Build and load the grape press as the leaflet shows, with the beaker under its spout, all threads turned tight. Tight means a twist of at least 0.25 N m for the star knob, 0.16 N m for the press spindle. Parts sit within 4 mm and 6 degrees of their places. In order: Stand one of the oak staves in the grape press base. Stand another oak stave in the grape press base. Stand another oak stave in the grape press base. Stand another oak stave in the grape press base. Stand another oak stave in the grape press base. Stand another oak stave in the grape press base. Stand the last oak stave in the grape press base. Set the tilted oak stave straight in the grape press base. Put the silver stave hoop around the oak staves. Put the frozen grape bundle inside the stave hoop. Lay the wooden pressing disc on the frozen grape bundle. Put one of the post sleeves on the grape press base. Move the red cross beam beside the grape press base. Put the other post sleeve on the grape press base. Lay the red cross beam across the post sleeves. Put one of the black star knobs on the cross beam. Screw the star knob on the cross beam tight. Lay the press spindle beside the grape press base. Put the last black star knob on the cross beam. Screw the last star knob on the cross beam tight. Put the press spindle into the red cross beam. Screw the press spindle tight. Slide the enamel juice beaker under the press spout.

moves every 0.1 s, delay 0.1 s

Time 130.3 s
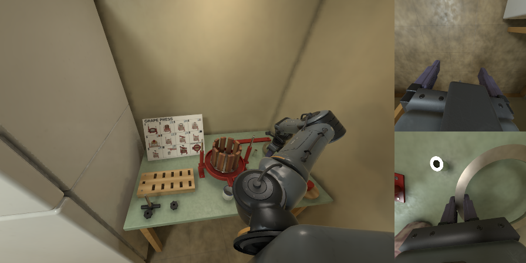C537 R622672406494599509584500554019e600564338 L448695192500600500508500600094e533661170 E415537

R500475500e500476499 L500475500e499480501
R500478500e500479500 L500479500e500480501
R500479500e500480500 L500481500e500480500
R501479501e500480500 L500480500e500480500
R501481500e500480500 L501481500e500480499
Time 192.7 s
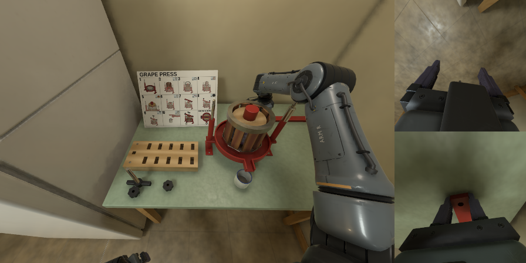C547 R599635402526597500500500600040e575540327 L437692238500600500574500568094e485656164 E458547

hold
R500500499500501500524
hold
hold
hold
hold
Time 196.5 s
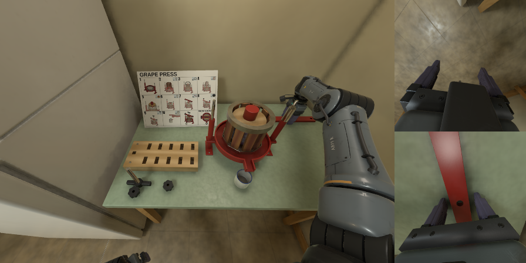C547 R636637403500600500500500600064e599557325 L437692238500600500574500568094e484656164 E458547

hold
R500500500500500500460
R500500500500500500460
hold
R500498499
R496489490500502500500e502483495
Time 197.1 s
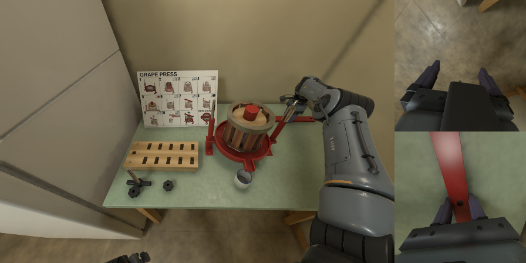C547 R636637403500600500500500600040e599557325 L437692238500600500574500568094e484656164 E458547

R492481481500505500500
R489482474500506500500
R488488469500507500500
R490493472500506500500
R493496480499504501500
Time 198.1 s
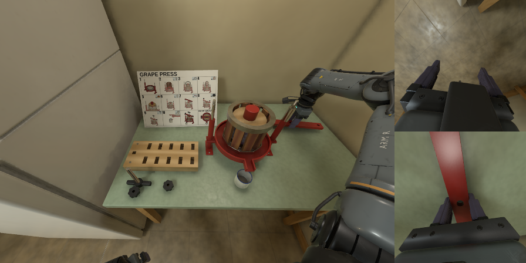C547 R630630386500600500513500599040e609537313 L437692238500600500574500568094e485656164 E458547

R501497501 L500499500
R501494501e500494500 L500496501e500495500
R500490501e500489500 L501492501e500490500
R500486501e500486500 L501488501e499487499
R500483501e500484500 L500485501e499485500
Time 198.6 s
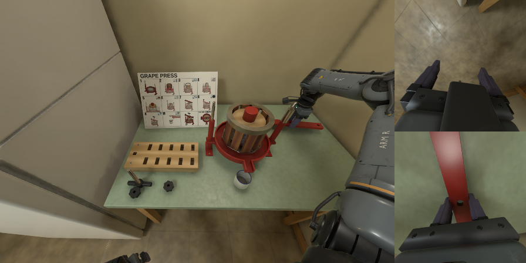C547 R630630386500600500513500599040e609538313 L437692238500600500574500568094e485657164 E458547

R500479500e500480499 L500481501e500481501
R500475501e499477499 L500477501e501479501
R501472501e499476499 L501474501e500479501
R501474501e499477499 L501476501e500479501
R500476501e499478500 L500478500e500479500
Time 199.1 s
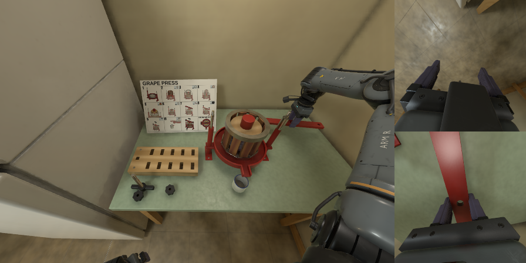C547 R630628386500600500513500599040e609538312 L437690238500600500574500568094e485657164 E458547

R500478500e500479500 L500480500e500479500
R500478500e500479500 L500480500e500479500
R500478500e500479500 L501480501e500479500
R501477501e499478500 L501479501e500479500
R501477501e499478500 L500478501e500479500
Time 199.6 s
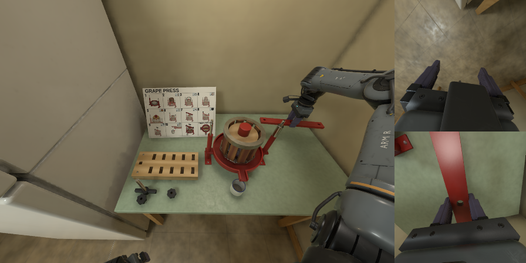C547 R630628386500600500513500599040e609538312 L437690238500600500574500568094e485657164 E458547

R500478501e500479500 L500479500e500479500
R500477500e500478499 L500479500e500479500
R500478500e500479500 L500480500e500480500
R500479501e500480500 L500481501e500480500
R500478501e499479500 L501480501e500480500
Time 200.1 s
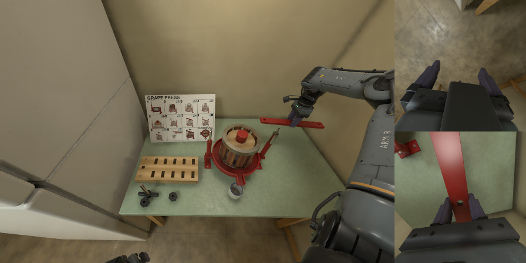C547 R630628386500600500513500599040e609537312 L437690238500600500574500568094e485657164 E458547

R501477501e499478500 L501479501e500480500
R501478500e500479500 L500480501e500480500
R500478500e500479499 L500480500e500480500
R500478501e500479500 L500480500e500480500
R500477501e500479500 L500480501e500480500
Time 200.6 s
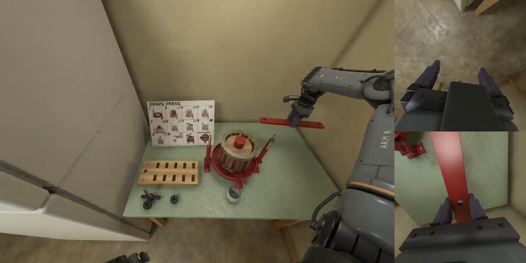C547 R630628386500600500513500599040e609537312 L437690238500600500574500568094e485657164 E458547

R500479501e500479500 L500480501e499480500
R500479500e500479500 L501480501e500480500
R501478500e500479500 L501480500e500480500
R501478501e500479500 L501480500e500480500
R500479501e500480500 L500481501e500480500
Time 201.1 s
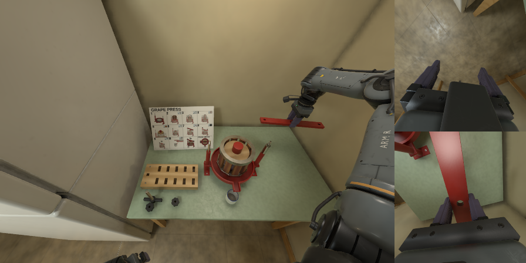C547 R630628386500600500513500599040e609537312 L437690238500600500574500568094e485657164 E458547

R500478500e500479500 L500480501e500480500
R500478500e500479500 L500480500e500480500
R500478501e500479500 L500480500e500480500
R500479501e500480500 L500481501e500480500
R500478500e500479500 L500480501e500480500
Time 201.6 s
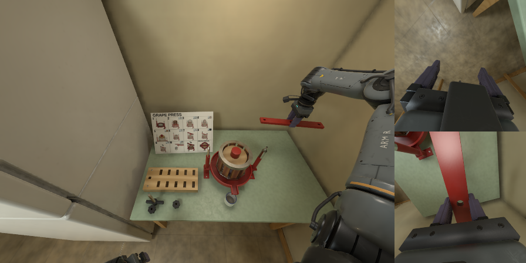C547 R630629386500600500513500599040e609536312 L437690238500600500574500568094e485656164 E458547

R501479500e500480500 L501481501e500480499
R501482501e501481500 L501485500e499480498
R500487501e501485501 L500489500e499483498
R500491500e501491500 L500492500e500489499
R500494500e500496500
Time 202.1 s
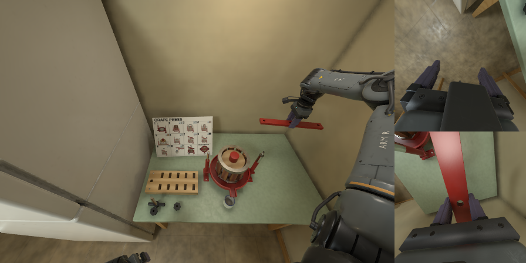C547 R630630386500600500513500599040e609538313 L437692238500600500574500568094e484657164 E458547

Re499498500
hold
hold
hold
R503504482500503500500
R505510464500507500500 L500499501
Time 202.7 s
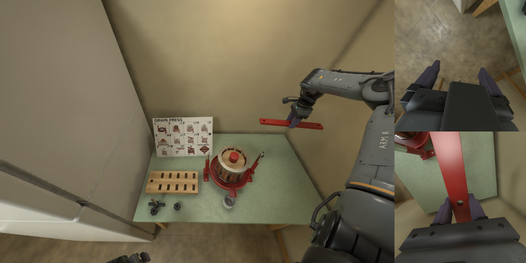C547 R630630385500600500514500599040e609537313 L437692238500600500574500568094e484656163 E458547

R505515453500509500500
R504515450500510501500
R502516449500510501500
R501516449499510500500
R499516450499510500500
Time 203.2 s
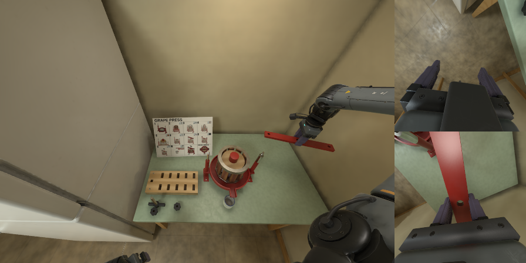C547 R633640359500600500531500595040e625533294 L437692238500600500574500568094e484656164 E458547

R497516450500510501500
R494516450500510501500
R491516451500510500500
R487517452500510500500
R483517452499511500500
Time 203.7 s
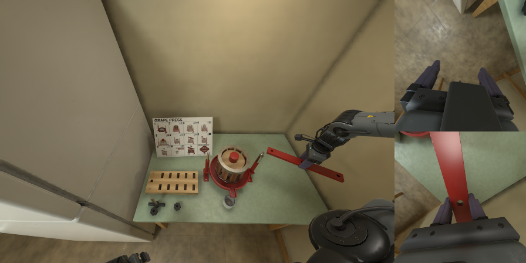C547 R629651328500600501551499586040e633528274 L437692238500600500574500568094e484656164 E458547

R478517455499511500500
R474517458500510500500
R469517461500509500500
R467519463499509500500e506510500
R467524467499509501500
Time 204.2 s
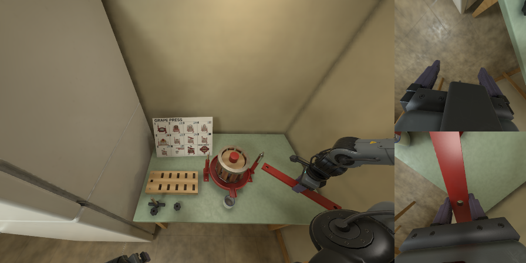C547 R614662305501600500567500574040e635530270 L437692238500600500574500568094e484656164 E458547

R470529470500508501500
R474535473500507500500
R478541477500506500500
R483546483500504500500
R488548488499502500500
